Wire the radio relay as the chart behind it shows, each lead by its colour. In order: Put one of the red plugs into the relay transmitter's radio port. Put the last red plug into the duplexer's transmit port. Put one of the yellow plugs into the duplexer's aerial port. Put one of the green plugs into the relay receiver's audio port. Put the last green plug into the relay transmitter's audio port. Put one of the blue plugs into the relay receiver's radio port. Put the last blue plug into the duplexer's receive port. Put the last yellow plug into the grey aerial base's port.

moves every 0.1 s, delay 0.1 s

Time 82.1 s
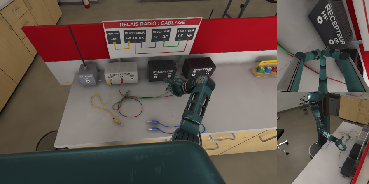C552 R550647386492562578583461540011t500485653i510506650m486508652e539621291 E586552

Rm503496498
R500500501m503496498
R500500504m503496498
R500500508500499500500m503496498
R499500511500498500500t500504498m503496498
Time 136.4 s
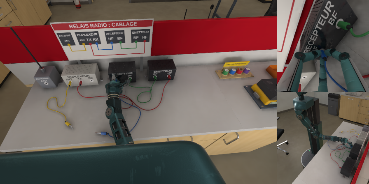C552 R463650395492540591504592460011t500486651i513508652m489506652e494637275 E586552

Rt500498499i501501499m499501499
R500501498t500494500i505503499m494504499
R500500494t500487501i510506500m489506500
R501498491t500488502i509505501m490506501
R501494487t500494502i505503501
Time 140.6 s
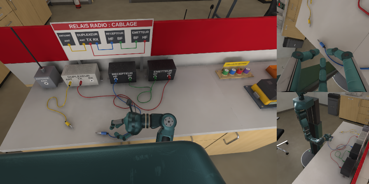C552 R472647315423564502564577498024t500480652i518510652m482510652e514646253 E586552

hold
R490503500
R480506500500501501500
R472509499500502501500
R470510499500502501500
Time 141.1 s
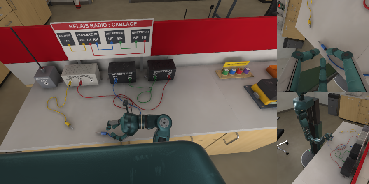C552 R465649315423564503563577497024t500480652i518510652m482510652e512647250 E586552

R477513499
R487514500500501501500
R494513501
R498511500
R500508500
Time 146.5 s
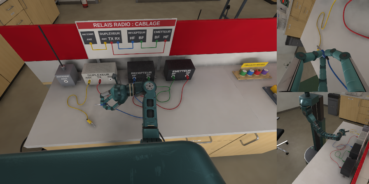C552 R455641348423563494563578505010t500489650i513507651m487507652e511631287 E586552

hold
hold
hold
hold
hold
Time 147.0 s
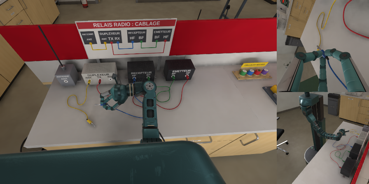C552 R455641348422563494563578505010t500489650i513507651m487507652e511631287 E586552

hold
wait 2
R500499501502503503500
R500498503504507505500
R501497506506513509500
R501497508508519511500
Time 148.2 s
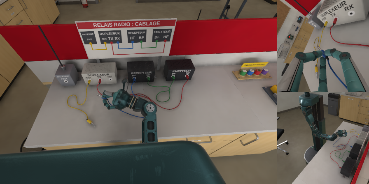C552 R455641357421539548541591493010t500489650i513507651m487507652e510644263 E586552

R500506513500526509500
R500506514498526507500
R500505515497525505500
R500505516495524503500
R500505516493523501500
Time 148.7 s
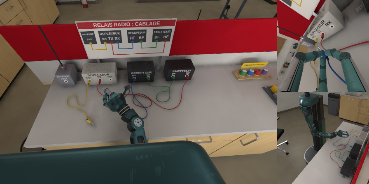C552 R456644366446534577524594474010t500489650i513507651m487507652e507646253 E586552

R500505516491522500500
R500503516490521500500
R499502517489521500500
R499503517486520499500
R498504516486517497500
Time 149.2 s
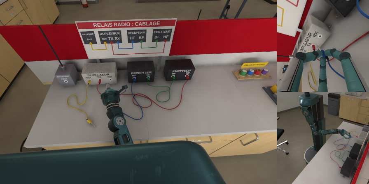C552 R456646375478551583509586450010t500489650i513507651m487507652e499644259 E586552

R498503514487514496500
R499501510490510496500
R499500505493506497500
hold
hold
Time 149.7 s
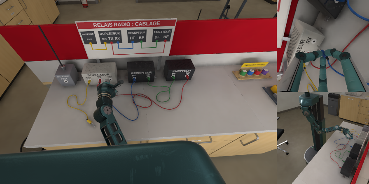C552 R456648379494564576505577436010t500489650i513507651m487507652e493640268 E586552

R501500500500500500500
hold
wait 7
R499499504
R499499509500501500500
R499500511
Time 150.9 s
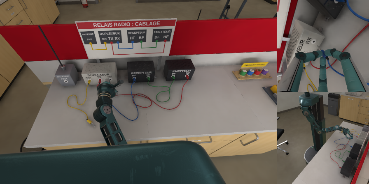C552 R456648380494564577505577436010t500489650i513507651m487507652e492639270 E586552

R499501511500501500500
R499500510
R499500508
R499499506
R499500506
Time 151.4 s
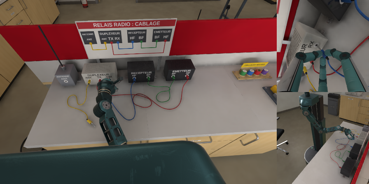C552 R456648385495564577504577436010t500489650i513507651m487507652e490637273 E586552

R500500506
R500500506
R500499505
R500499504
hold
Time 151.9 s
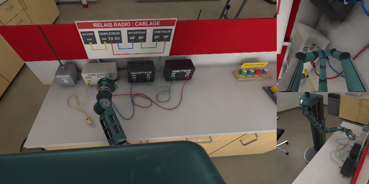C552 R455648388495564577504577436010t500489650i513507651m487507652e490635276 E586552

hold
hold
hold
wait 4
R501504500506501500500
R501508499512501501500t500499500i495497497m505497497
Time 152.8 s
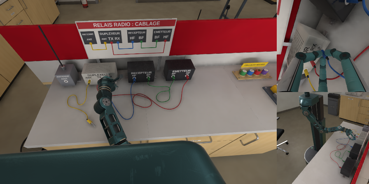C552 R456648389496562579503579438010t500489650i513507651m487507651e490636275 E586552

R500509498515500501500t500496501i499499499m502499499
R500508498515500501500t500493503i502501501m498501501
R500509498513499501500i503502501m498501501
R499507499508499500500i503502501m498501501
R499501500504499500500i500500501m501500501
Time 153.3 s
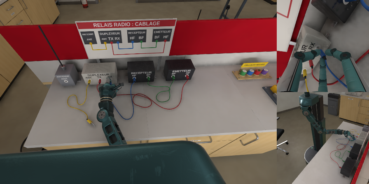C552 R456651388494542591503591458018t500483653i515509652m485508652e491638271 E586552

R499500501i497498501m503498501
R500500502i496498500m504498500
Ri495497500m505497500
Ri495497500m505497500
R500499500t500501499i498499499m502499499
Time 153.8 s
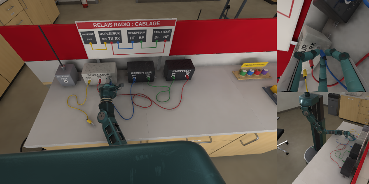C552 R455651389494541591503591459013t500482653i512507653m489507654e491638271 E586552

Rt500510495i488493492m512493492
Rt500520489i477486482m523486482
Rt500526485i469482474m531482474
Rm529483475
Ri471483476m529483476
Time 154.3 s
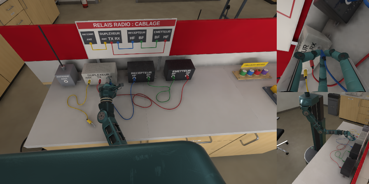C552 R455651389494541591503591459008t500485651i510506652m491505651e491638271 E586552

hold
R500501500
R500501501
R500500503
R500500506
R499501509
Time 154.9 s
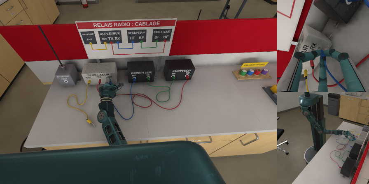C552 R455651390494541591503591460008t500485651i510506651m491505651e491638273 E586552

R499501512
R499501513
R500500512
R500500513
R500500514
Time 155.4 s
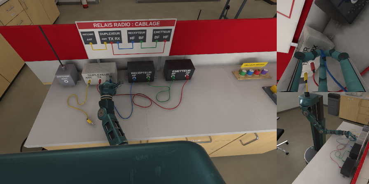C552 R455651394494541591503591460008t500485651i510506651m491505651e490635277 E586552

R500500513
R500500511
R500500512
hold
hold
R500500505
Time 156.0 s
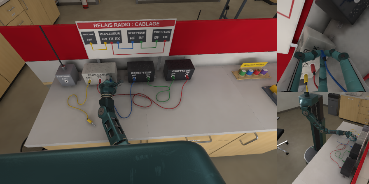C552 R454651396494541591503591460008t500486650i511506651m491505651e489634279 E586552

R501500500t500518491i476486483m523487483
Rt500507497i491495495m508495495
Rt500500499i501500500m499500500
Rt500499499
R501500501t500499499i501501499m499501499
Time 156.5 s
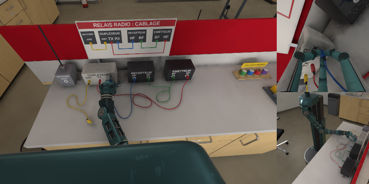C552 R455651394494541591503591459011t500484651i512507652m489506652e490635277 E586552

R501500500t500499499i501501499m499501499
R501500498t500494501i506504500m494503500
R501499495t500488501i511506500m487507500
R500498491t500488502i509505501
R500495487t500494501m493504501
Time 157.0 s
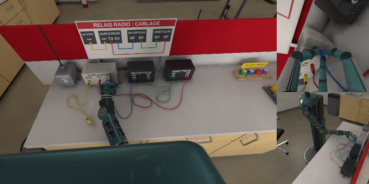C552 R455651392494541591503591459028t500475651i519511652m482511652e490636274 E586552

R500491484t500501501
R501488485
R501486488
R501488491
R500493494
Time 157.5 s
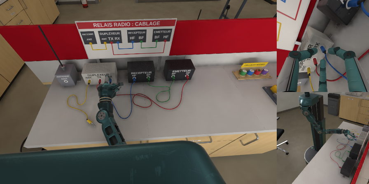C552 R455645385494541591503591459035t500474652i522513652m477513653e492640268 E586552

R500497497
hold
hold
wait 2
R500497494t500505500i496498500m505497500
R501495486
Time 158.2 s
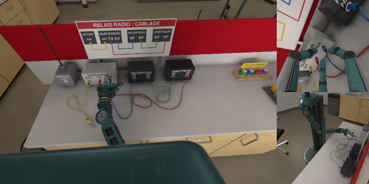C552 R456644384494541591503591459035t500474652i522513652m477513653e493640267 E586552

R502493478t500505500
R502492474t500503499i496498499m505497498
R501494479t500511496i487493494m513492494
R501496486t500501500i499500500m501500500
R500498494t500498501
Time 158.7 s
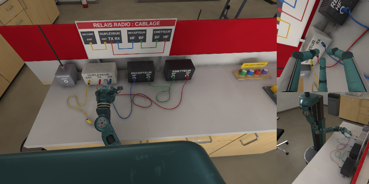C552 R456640373494541591503591459013t500484650i513507650m488507650e496644259 E586552

Rm493504503
hold
hold
hold
B495500500
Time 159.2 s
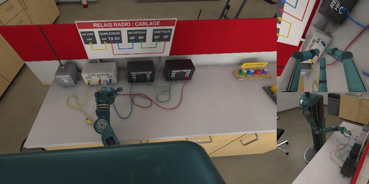C552 R456640372494541591503591459024t500480652i517510652m482510652e496644258 E586552

B487500500
B478500500
B469500501
B460500501
B452500501
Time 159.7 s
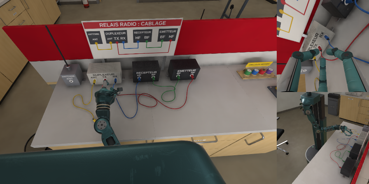C552 R456640372494541591503591459024t500480652i517510652m482510652e496644258 E586552

B445500501
B440500501
B436500500
B432500500
B429500500
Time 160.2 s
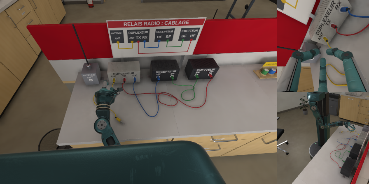C552 R456640372494541591503591459024t500480652i517510652m482510652e496644258 E586552

B429500500
B430500500
B431500501
B435500501
B440500500
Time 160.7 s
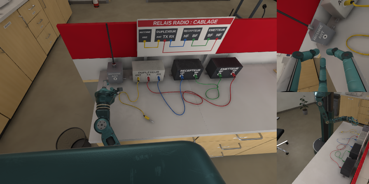C552 R456640372494541591503591459024t500480652i517510652m482510652e497644258 E586552

B445500500
B450500500
B457500500
B466500500
B475500500
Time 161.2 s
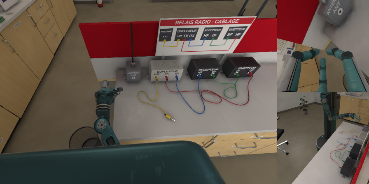C552 R457640372494541591503591459024t500480652i517510652m482510652e497644258 E586552

B484500500
B493500500
hold
hold
hold
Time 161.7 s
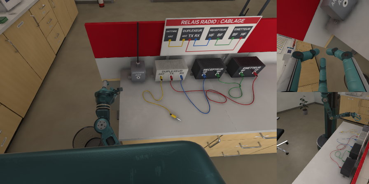C552 R456640372494541591503591459024t500480652i517510652m482510652e496644258 E586552

hold
hold
R503496497503498497500
R507492494506495494500
R513490489509491488500
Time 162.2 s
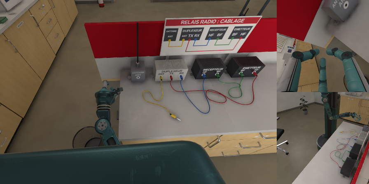C552 R458638371493537592508593463024t500480652i517510652m482510652e498644256 E586552

R519492484509489482500
R527498483506488477500
R532502485504489474500
R534502489503492474500
R534501492502494473500
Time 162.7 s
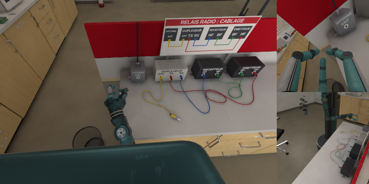C552 R472637364489532594551583478024t500480652i517510652m482510652e508647244 E586552

R533500494500495473500
R531500494498496472500
R529503494494498473500
R528505494490501474500
R528505495487506477500
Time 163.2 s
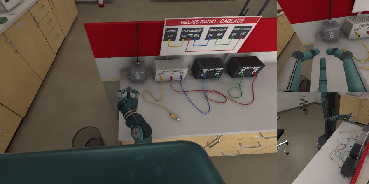C552 R488638360502541591586547477024t500480652i517510652m482510652e510648243 E586552

R529504495485510479500
R529502495483514484500
R528502495481517488500
R527501496481520491500
R526502497482523494500
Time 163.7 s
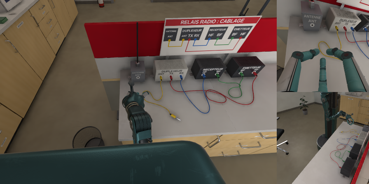C552 R505640357537562569584511446024t500480652i517510652m482510652e507646255 E586552

R524503498484524496500
R523503498485525496500
R522502498486525497500
R520502498487526498500
R519502498488526498500
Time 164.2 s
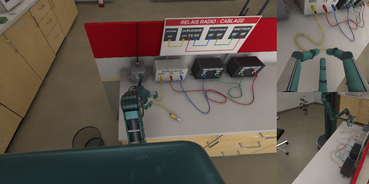C552 R518642355563573527551488415024t500480652i517510652m482510652e502639274 E586552

R518503497489526497500
R518503497490526497500
R518504496491527497500
R518506496491527497500
R518507496492526497500
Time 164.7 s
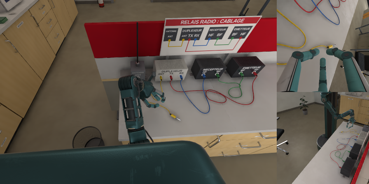C552 R528644351568570480504469405024t500480652i517510652m482510652e500629289 E586552

R517507496494524497500
R515507495495520496500
R510505495496514497500
R506503497498509498500
R503501499500505499500
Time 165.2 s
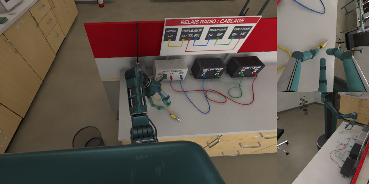C552 R534647348561564452471462412024t500480652i517510652m482510652e502622297 E586552

hold
hold
hold
hold
R506503495498499498500m501500500
R513507490496499496500t500504498i496498498m505497498
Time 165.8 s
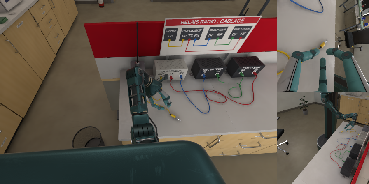C552 R536648347561562451470461413024t500480652i517510652m482510652e503622297 E586552

R517511486496498495500t500502500i499499500m502499500
R517513486496498495500t500502499i498499499m502499499
R512514490496499496500t500503499i496498498m504498498
R507514495t500499500i501500500m500500501
R503512498t500502499i497498499m503498499
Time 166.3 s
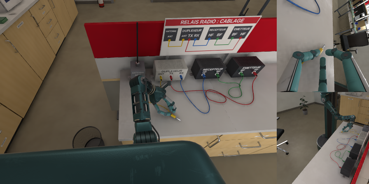C552 R542654342566555449469458415015t500483651i514508650m487508651e505627292 E586552

R501510499t500502500m503498499
R500506500t500503499i497498499
R500504500t500498502i502501503m499501502
R500503500t500501501i500500502m500500502
Rt500502502m501500502
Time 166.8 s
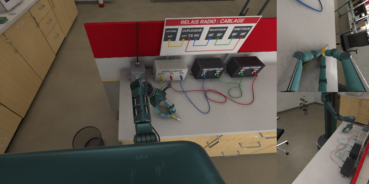C552 R543657342566555449469458415014t500484652i514508652m487507652e505628291 E586552

R500502499t500503501i496498501m503498501
Rt500504500i496498500m503498500
Rt500501500i498499500m501500500
Rt500504498i496498497m506497497
R500501500t500506498i494497497m508496496
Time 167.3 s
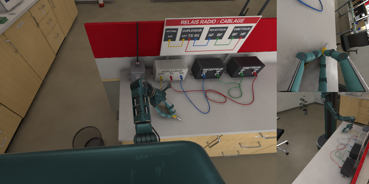C552 R543658342566555449469458415007t500488652i510506652m490506653e505628291 E586552

Ri495497497
R500497500t500505498
R500491500t500504498i499499499m506496497
R500482500
R499476501t500503499i501501501m505497498
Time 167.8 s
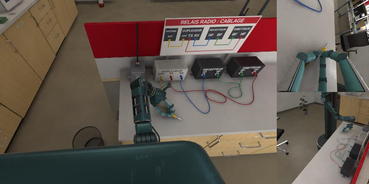C552 R542654342566555449469458415003t500489652i506503650m490506653e505627292 E586552

R496477505
R494482508
R496490506m505497497
hold
R500500500
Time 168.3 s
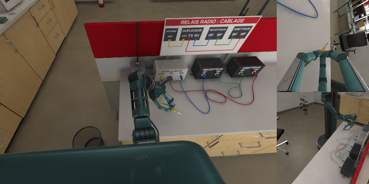C552 R541646344566555449469458415004t500488653i507504650m490506653e504624295 E586552

hold
R500499500500499500500
R500494499500495499500
R499488499500490499500
R498478499500483500500
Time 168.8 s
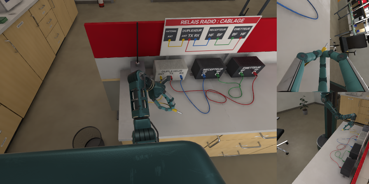C552 R541644344570554454475458413004t500488653i507504650m490506653e504626293 E586552

R496471499500476500500
R491469502500472499500
R485473506500472499500
R478480512500472499500
R474488515500471499500
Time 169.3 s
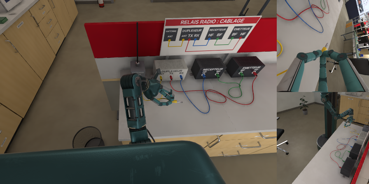C552 R535630348584554493519459411004t500488653i507504650m490506653e500632286 E586552

R472494516500471499500
R471498516500472499500
R471500517500472499500
R472502517500471500500
R473503518500471500500
